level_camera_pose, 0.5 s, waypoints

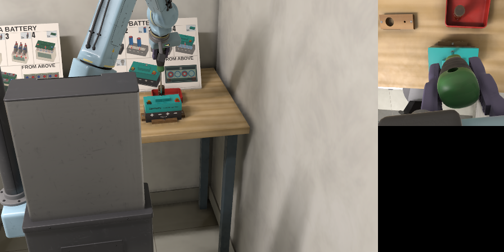R -112 596 1514, -16 90 40, 92 -1 38, 32. Camera 835, 1 50 86, 100 -1 0
R472649629484590540592499538032

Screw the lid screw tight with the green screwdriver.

R472649631508591542598501478018
